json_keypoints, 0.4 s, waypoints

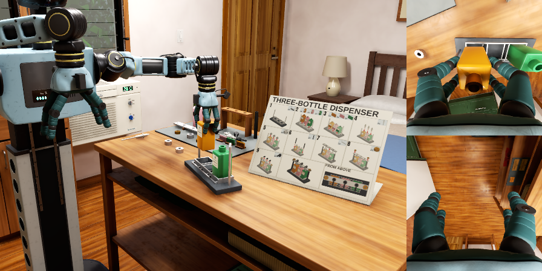R 556 -125 308, 0 0 -100, 0 100 0, 112, tips 19 -66 131, 19 66 131, -19 66 131, -19 -66 131. L 405 417 164, -1 0 -100, 95 -31 -1, 44, tips 19 30 130, 19 -30 131, -19 -30 131, -19 30 131. Base. Camera 1345 -464 548, -70 65 -31, 68 74 1
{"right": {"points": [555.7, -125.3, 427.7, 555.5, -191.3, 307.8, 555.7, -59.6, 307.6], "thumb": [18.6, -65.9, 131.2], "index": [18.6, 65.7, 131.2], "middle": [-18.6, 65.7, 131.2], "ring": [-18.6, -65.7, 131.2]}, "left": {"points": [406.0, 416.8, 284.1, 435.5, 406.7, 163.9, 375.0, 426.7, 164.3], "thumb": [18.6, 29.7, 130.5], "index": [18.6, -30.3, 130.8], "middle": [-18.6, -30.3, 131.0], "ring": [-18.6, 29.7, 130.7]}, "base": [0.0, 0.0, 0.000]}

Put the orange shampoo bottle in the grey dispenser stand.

{"right": {"points": [555.6, -125.5, 427.6, 555.6, -191.4, 307.7, 555.7, -59.7, 307.6]}, "left": {"points": [405.6, 412.2, 246.1, 428.5, 404.2, 126.1, 382.2, 419.4, 126.1], "thumb": [18.6, 12.5, 126.4], "index": [18.6, -3.3, 121.8], "middle": [-18.6, -2.2, 122.0], "ring": [-18.6, 2.7, 121.7]}}
